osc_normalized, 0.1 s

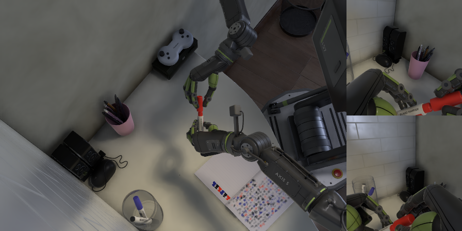R 492 82 221, 19 67 -72, 97 -3 23, 9, tips 15 40 125, 22 63 127, 4 64 127, -12 73 122, -27 75 110. L 510 135 174, 13 -71 -70, -98 -20 2, 10, tips 12 -28 125, 28 -51 125, 9 -56 125, -10 -38 58, -21 -41 53. Camera 531 564 1259, 4 -40 -91, -99 12 -10

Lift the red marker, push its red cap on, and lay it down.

[0.000, 0.002, -0.003, 0.000, 0.000, 0.000, 1.00, 0.000, 0.000, 0.000, 0.000, 0.000, 0.000, 0.000, 0.000, 0.000, 0.000, 0.000, 0.000, 0.000, 0.000, 0.000, 0.000, 0.000, 0.000, 0.000, 0.000, 0.000, 1.00, 0.000, 0.000, 0.000, 0.000, 0.000, 0.000, 0.000, 0.000, 0.000, 0.000, 0.000, 0.000, 0.000, 0.000, 0.000]
